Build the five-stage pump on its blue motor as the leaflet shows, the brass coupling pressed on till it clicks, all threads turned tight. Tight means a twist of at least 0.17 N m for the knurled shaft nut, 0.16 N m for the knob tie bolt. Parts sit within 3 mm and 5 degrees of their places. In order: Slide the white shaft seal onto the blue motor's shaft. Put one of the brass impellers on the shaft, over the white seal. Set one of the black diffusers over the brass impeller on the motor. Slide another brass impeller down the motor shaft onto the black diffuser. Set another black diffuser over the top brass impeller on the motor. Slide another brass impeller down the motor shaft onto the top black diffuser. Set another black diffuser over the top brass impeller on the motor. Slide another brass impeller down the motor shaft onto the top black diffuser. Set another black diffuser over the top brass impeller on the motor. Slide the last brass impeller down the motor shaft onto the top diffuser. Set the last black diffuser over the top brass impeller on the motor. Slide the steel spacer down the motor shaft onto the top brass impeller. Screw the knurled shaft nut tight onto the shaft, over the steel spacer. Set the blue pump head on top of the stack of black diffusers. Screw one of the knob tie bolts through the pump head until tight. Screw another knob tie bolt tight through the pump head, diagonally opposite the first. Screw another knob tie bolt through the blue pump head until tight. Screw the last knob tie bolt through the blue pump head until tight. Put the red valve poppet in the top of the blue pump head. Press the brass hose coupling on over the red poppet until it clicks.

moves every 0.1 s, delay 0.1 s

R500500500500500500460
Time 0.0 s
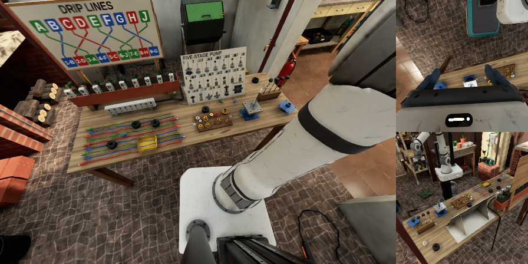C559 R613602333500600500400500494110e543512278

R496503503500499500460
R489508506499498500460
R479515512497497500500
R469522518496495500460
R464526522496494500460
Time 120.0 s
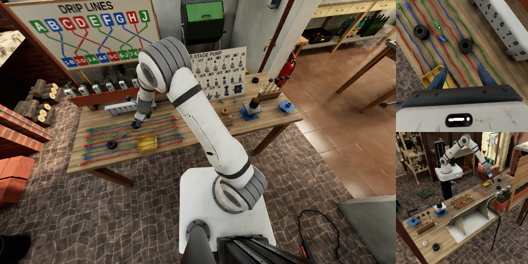C559 R404670373456589510523500597074e476550324

R451510483500497500500
R452511482500497500500
R452511481500497500500
R452512480500497501500
R453513479500497501500
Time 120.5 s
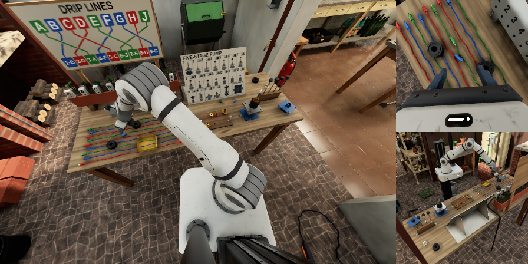C559 R378676363456589508518500598074e461563319

R457513477500497500500
R461513475500497500500
R471512476500497501500
R484509479
R494505486
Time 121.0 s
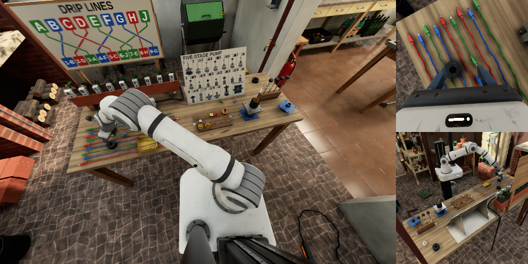C559 R358683350455589505512500599074e452575313

R498501494
hold
hold
hold
R501507497
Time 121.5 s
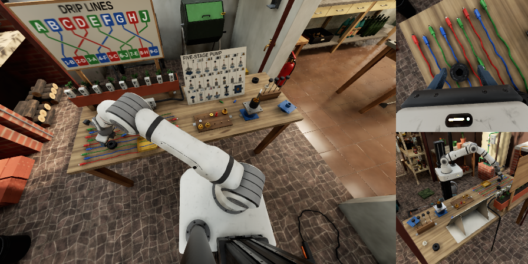C559 R357684347455589505512500599074e451575312

R502514493
R502520493
R502521495
R501519498
R500513500
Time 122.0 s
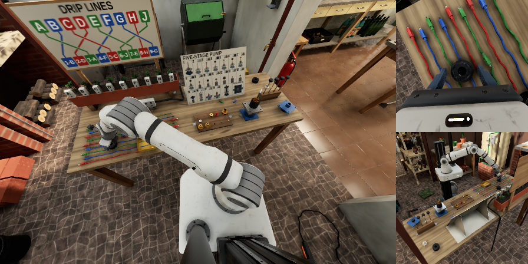C559 R358693345455589505512500599074e449580312

R500506500
R500501500
hold
hold
R500500500500500500495
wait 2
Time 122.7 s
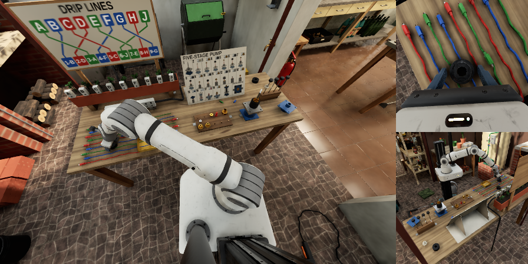C559 R358695345455589505512500599070e449581312

R500499500500500500495
hold
R501500500500500500495
R501500500
R500499500500500500495
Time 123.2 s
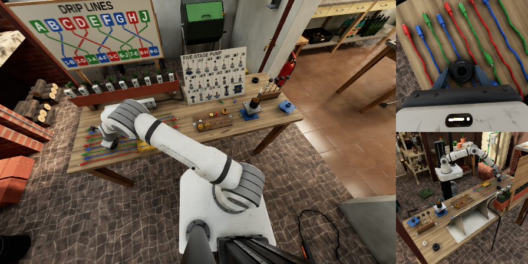C559 R358695345455589505512500599060e449581312

hold
R500500500500500500495
R500500500
hold
R500496500
R500490500
R500486500
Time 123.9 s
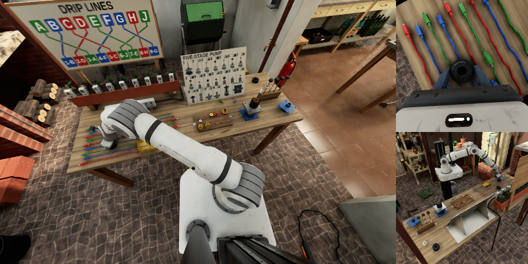C559 R358695345455589505512500599057e449581312

R500486499
R501490500
R500494500
hold
hold
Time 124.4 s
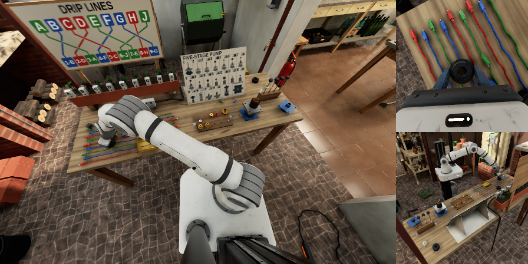C559 R358689345455589505512500599057e450577312

hold
R508495502
R517489505500501500500
R530484508500502500500
R540483511500502500500
